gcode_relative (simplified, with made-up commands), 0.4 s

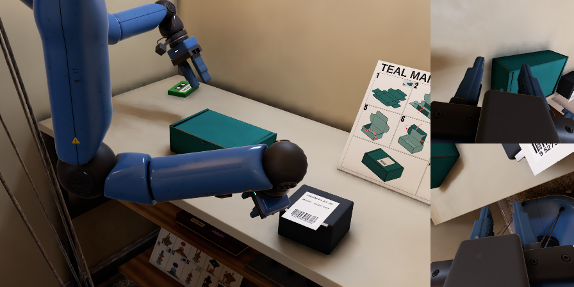R 367 -300 102, 33 56 -76, -16 -76 -63, 30. L 678 220 139, 17 -53 -83, 1 -84 54, 50. Base. Camera -283 -876 680, 61 65 -46, 73 -68 2

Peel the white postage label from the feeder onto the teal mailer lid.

T1 G91 G1 X0.3 Y-70.0 Z4.0 A15.6 B0.7 C-16.9 S30.4
T2 G91 G1 X0.1 Y0.2 Z0.7
